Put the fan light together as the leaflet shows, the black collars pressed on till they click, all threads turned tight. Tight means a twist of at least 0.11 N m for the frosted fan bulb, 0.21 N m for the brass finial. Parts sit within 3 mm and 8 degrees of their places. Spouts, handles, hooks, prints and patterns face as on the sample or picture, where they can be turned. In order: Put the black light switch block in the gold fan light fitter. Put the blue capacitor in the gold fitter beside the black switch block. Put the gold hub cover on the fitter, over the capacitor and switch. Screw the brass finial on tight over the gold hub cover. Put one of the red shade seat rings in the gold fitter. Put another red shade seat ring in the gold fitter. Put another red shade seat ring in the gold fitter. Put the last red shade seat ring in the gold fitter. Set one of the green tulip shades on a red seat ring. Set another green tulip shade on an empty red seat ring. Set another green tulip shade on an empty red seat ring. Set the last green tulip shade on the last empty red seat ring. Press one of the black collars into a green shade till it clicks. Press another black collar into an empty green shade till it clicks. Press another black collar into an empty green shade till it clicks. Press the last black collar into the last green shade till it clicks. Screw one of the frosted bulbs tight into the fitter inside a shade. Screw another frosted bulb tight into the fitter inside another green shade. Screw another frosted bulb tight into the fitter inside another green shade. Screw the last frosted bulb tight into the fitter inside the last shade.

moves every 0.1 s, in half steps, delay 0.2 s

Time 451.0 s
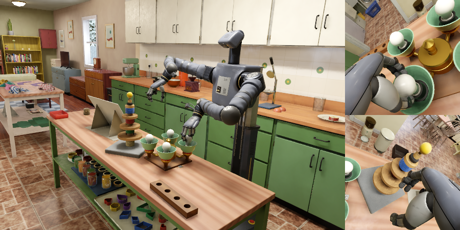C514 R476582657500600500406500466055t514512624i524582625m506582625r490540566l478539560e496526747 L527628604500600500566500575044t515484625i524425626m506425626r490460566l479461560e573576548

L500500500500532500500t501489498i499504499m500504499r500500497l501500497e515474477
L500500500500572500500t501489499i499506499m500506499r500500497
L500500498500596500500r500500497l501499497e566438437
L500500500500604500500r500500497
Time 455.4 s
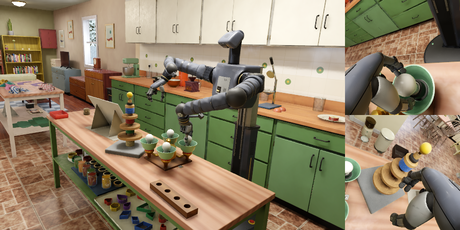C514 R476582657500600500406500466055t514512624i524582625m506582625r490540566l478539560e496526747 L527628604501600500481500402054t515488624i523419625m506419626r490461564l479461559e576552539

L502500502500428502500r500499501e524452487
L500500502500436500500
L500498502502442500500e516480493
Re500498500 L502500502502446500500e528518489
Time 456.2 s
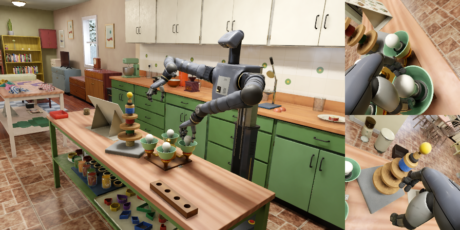C514 R476582657500600500406500466055t514512624i524582625m506582625r490540566l478539560e496526747 L528628605501600500572499431054t515488624i523419625m506419626r490460566l479461559e591547532

L496498498498404502500
L496498500498398502500
L498500500500394502500
L500500500500396502500t500497500i500502500m500503500e430564555
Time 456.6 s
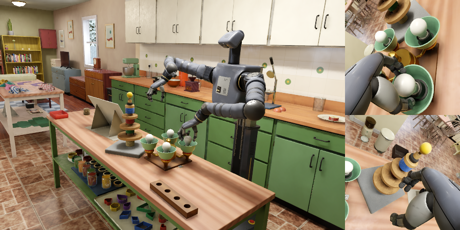C514 R476582657500600500406500466055t514512624i524582625m506582625r490540566l478539560e496526747 L527629604501600500599499488054t515488624i523419625m506419626r490460566l479461559e596565533

L500500502498426500500t500495500i500505500m500506500
L500500502498464500500t500495500
L500502500498488498500t500496500i500505500m500506500
L500500500t500501500i500505500m500506500
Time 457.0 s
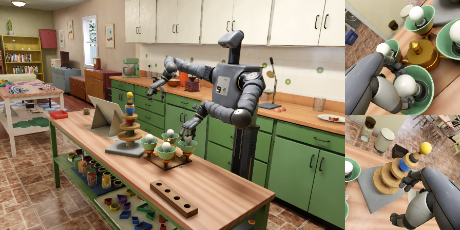C514 R476582657500600500406500466055t514512624i524582625m506582625r490540566l478539560e496526747 L527628604500600501588500548047t515485624i523422626m506423626r490460566l479461559e585578542

Li500505500m500501499
Lt500498500i500501500m500502499
L502500502500504500500t501492500i500501500m500503499r500500499l500500499e500492496
L502500500500534500500t501488499i500503499m500506499r500500497l500500497e521470475
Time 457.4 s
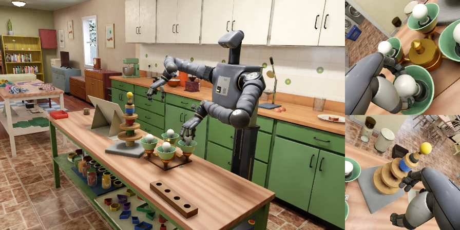C514 R476582657500600500406500466055t514512624i524582625m506582625r490540566l478539560e496526747 L527628604500600500586500550044t515485624i523426626m506426626r490460566l479461559e584579544

L502500500500574500500i500504499l501500497
L500500500500598500500t500489498i500506499m500507498r500500497
L500500500500604500500r500500497l501499497e558432456
L502500500502600500500
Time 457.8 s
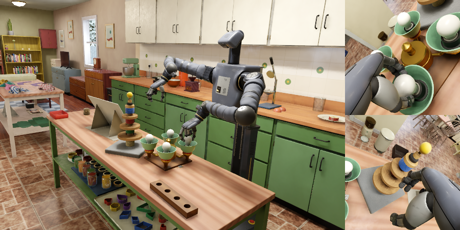C514 R476582657500600500406500466055t514512624i524582625m506582625r490540566l478539560e496526747 L527629604501600500598500517041t515482624i524426625m506426626r490460563l479461557e588574539

L502500500502592500500r500500497l500500498
L502500500502584500500r499500497l500500498e492428488
L500500500502572500500
L500500498500564500500
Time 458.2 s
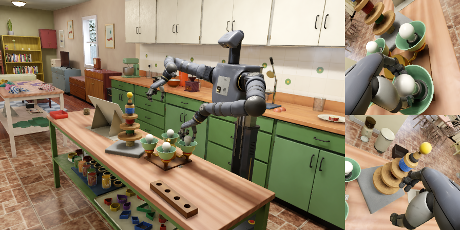C514 R476582657500600500406500466055t514512624i524582625m506582625r490540566l478539560e496526747 L527629605501600499586499449041t515482624i524427625m507426625r491460559l479460554e597560532

L500500498500560500500r500499499l500499499
L500500498500560500500e468474509
L500500498500562500500
L500500500500564500500r500499499l500499499
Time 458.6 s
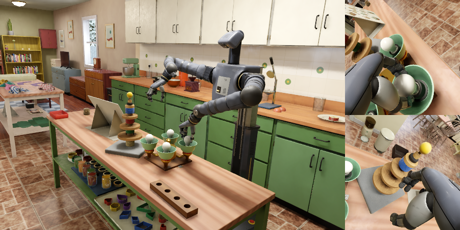C514 R476582657500600500406500466055t514512624i524582625m506582625r490540566l478539560e496526747 L527629604500600500554500416041t515482624i524427625m507426625r490459557l479460552e591549532

L500500500500576500500
L500500498500592500500e445526528
L500500500500602498500i499506499r500498499
L500500500500604498500e424510545
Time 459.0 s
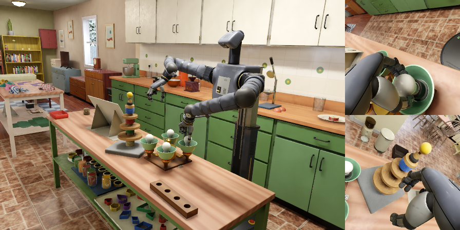C514 R476582657500600500406500466055t514512624i524582625m506582625r490540566l478539560e496526747 L527629604500600500505500400041t516482624i524427625m507426625r490458556l478458551e585551535

L500500500500606500500
L500500500498606500500e420500559
L500500500498604500500
L498500500498604500500e436494559
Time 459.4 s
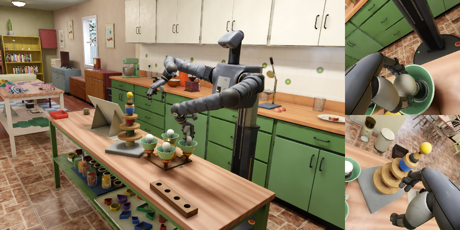C514 R476582657500600500406500466055t514512624i524582625m506582625r490540566l478539560e496526747 L527629604500600501435500424041t516482624i524427625m507427625r490457556l478458551e570554543

L498500500498606500500
L498498500498606500500e450484554
L498498500498604500500
L498500500496604502500e464478545
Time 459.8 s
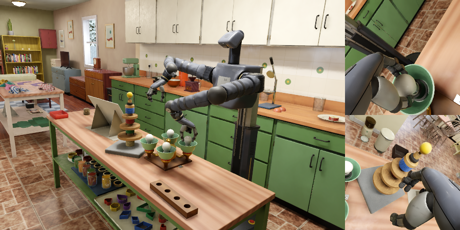C514 R476582657500600500406500466055t514512624i524582625m506582625r490540566l478539560e496526746 L527629604500600501400500491041t516482624i524427625m507426625r490457556l478458551e556553555

L498500500498604502500
L498498500498604502500t499491499i499505499m500506499
L498498502498578500500t500496500i500502500m500503500
L498498502498540500500t501500500i500499500m500499500
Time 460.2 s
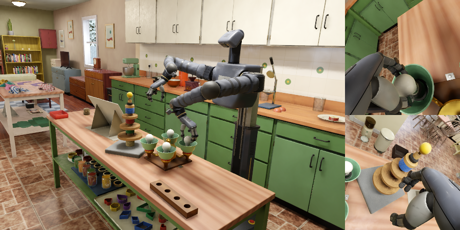C514 R476582657500600500406500466055t514512624i524582625m506582625r490540566l478539560e496526746 L527629604500600501421500561041t515482624i524427625m507426625r490457556l478458551e549549564

L500498500498484502500t500502500i500498500m500498500e498496502
L500500500498434502500t500503500i500498500m500498500
L498500500500406500500t500504500i500497500m500497500
L500500500502398500500t500504500i500494500m500494500r500501502l500501501e523522469
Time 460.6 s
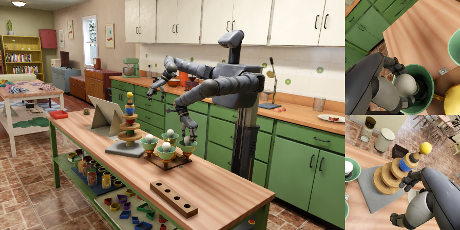C514 R476582657500600500406500466055t514512624i524582625m506582625r490540566l478539560e496526747 L527629604500600500429500571045t516484624i524424626m507424626r490457556l478458551e548547566

L502500498500398500500m500496500r500502506l500501503
L502500498500398500500t499501500i499498500r500501504l500501503
L500500500500398500500r500503504l501501505e546516450
L500500500500398502500m500500499r500502504l500500503
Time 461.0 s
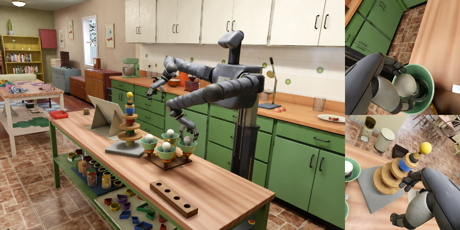C514 R476582657500600500406500466055t514512624i524582625m506582625r490540566l478539560e496526747 L527629604500600500400500504054t516488624i524418626m507419626r490459560l478459553e552552560

L500500498500398502500l500500503e558502444
L502500500502398500500
L502500500500400500500r500499502l501501503
L502500500500400500500l501501502e576494447
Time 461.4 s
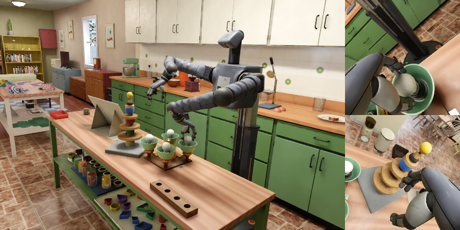C514 R476582657500600500406500466055t514512624i524582625m506582625r490540566l478539560e496526747 L527629604500600500425500434054t515488624i523419626m507419625r490461564l478460557e563554549

L500500500500398502500
L500498500500398502500e574478457
L502500500502410502500
L502500500500424502500e539470480
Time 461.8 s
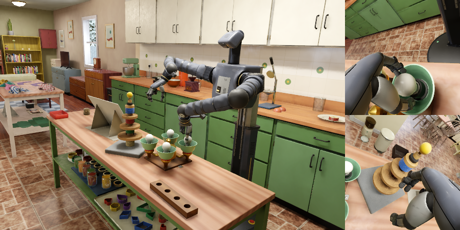C514 R476582657500600500406500466055t514512624i524582625m506582625r490540566l478539560e496526747 L527629604501600499491499400054t515488624i523419626m507419625r490460566l479461560e578553538

L502500502500432500500e520456489
L500498502500438500500
Re500500500 L500500502502442500500e518490493
L502500502502446500500e532534491
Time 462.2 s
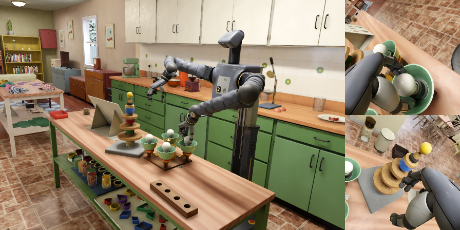C514 R476582657500600500406500466055t514512624i524582625m506582625r490540566l478539560e496526747 L527629604500600499545499411054t515488624i523419626m507419625r490460566l479461560e587547533

L502500500500446500500e544564488
L502500498498434500500e548592496
L500500498498418500500
L496500498500408502500
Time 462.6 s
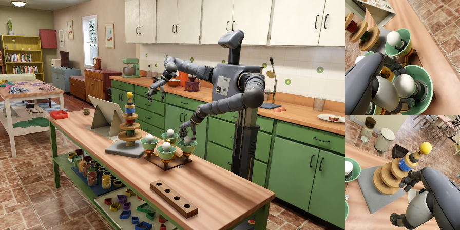C514 R476582657500600500406500466055t514512624i524582625m506582625r490540566l478539560e496526747 L528629605501600500577499436054t515488624i523419626m507419625r490460566l479461560e593551532

L496498500500402502500
L498498500500418502500t500495500i500505500m500505500
L498500502498452502500
L498502500498482500500t500495500i500505500m500505500
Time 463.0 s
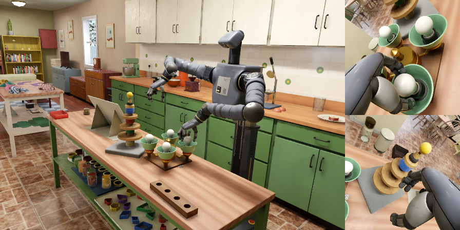C514 R476582657500600500406500466055t514512624i524582625m506582625r490540566l478539560e496526747 L528629604500600501600500497054t515488624i523419626m507419625r490460566l479461560e596568534

L500500500t500496500i500506500m500504500
Lt500501500i500506500m500504501
Lt500500499i500502500m499500500
Lt500495499i500503499m500501499l500500499
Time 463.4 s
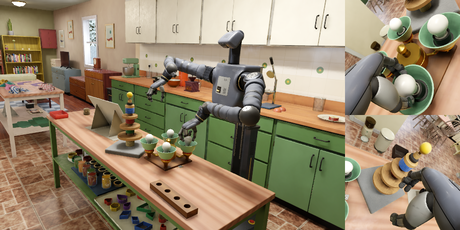C514 R476582657500600500406500466055t514512624i524582625m506582625r490540566l478539560e496526747 L527629604500600500599500511044t515484625i523426626m507425625r490460566l479461560e593573537

L502500500500522500500t501489499i500504499m500503499r500500497l500500497
L502500500500564500500t501489499i500505499m500504499e529452475
L502500500500588500500t501489499i499506499m500505499r500500497l501500497
L502500500500590500500r500500497l501499498
L500500500502584500500i499507499l501499498e494434488
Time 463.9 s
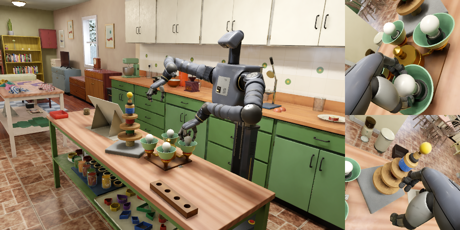C514 R476582657500600500406500466055t514512624i524582625m506582625r490540566l478539560e496526747 L527629604500600499600500490042t515482624i524426626m506426625r491460563l479461557e595569534

L500500500502574500500t500491499m500506499r499500497l500500498
L500500500500566500500e466438501
L500500500500562500500m500505499r500499497l500500498
L500500498500564500500
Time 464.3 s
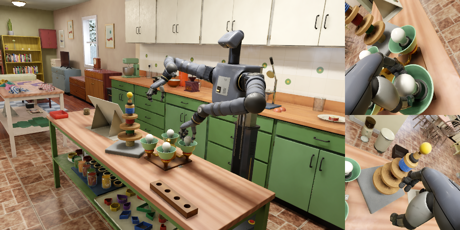C514 R476582657500600500406500466055t514512624i524582625m506582625r490540566l478539560e496526747 L527629604500600500576500435041t515482624i524426626m506426625r490460560l479460554e595555531

L500500498500566500500
L500500500500566500500r499499498l500499499e470518513
L500500500500576498500
L500500498500592498500e443520528
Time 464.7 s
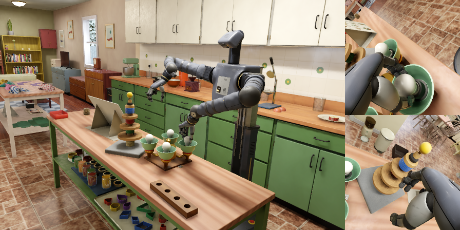C514 R476582657500600500406500466055t514512624i524582625m506582625r490540566l478539560e496526747 L527629604500600499538499408041t516482624i524426626m506426625r490459558l479460552e589550533

L500500500500602500500r500498499l500499499
L500500500500604500500
L500500500500604498500e420506553
L500500500500604498500
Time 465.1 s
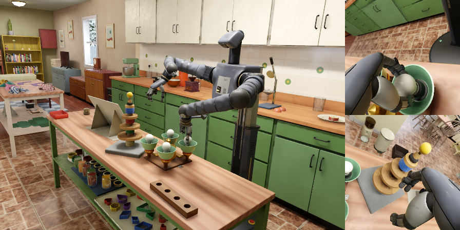C514 R476582657500600500406500466055t514512624i524582625m506582625r490540566l478539560e496526747 L527629604500600500476500403041t516482624i524426626m506426625r490458556l478459551e578554538

L500500500498604500500e428496559
L500500500498602500500
L500500500498604500500t498490499e444492556
L500500500498604500500
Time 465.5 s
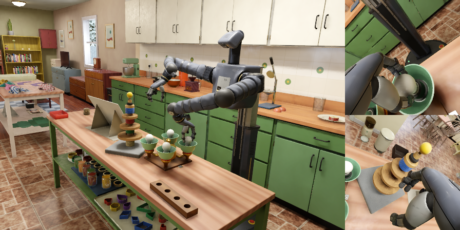C514 R476582657500600500406500466055t514512624i524582625m506582625r490540566l478539560e496526746 L527630604500600501416500446041t516482624i524426626m506426625r490457556l478458551e562555549

L498500500498604500500e458480548
L498500500498604500500
L500500500498604500500
L500500502498604500500e477474531
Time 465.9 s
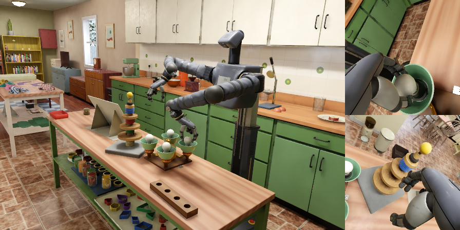C514 R476582657500600500406500466055t514512624i524582625m506582625r490540566l478539560e496526746 L527630604500600501402500517041t515482625i524426626m506426625r490457556l478458551e552552560

L500500502498580502500t500495499i500503499m500502499
L500500502498542502500t501500500i500499500m500499500
L500500502500490500500t500502500i500498500m500499500
L500500500500440500500t499503500i500497500m500497500
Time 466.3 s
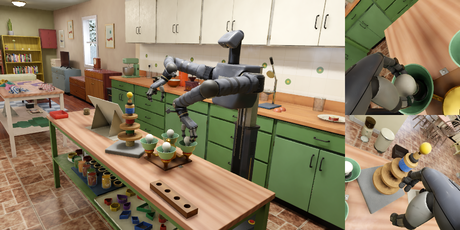C514 R476582657500600500406500466055t514512624i524582625m506582625r490540566l478539560e496526747 L527630604500600500435500576041t514482625i524426626m506426625r490457556l478458551e548547565

L500500498500410500500t499504500i500497500m500497500
L500500500500400500500t500505500i500494500m500495500r500502502l500501502e519520475
L500500500500400500500t500503500i500496500r500501504l500501503
L500498500500400500500r500502507l501502506
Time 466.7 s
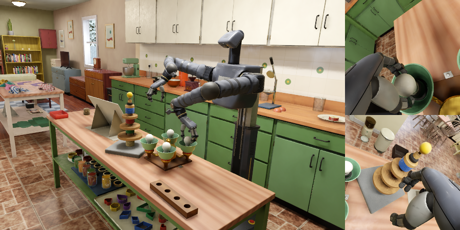C514 R476582657500600500406500466055t514512624i524582625m506582625r490540566l478539560e496526747 L527630604500600500414500552048t514485625i524423626m506422625r490457556l478458551e550551563

L502500498500402500500l501501504e542514452
L500500498500402500500r500500504l500500503
L500500498500400500500t501500500r500500502l500500502e556506446
L502500500500400500500r500500502
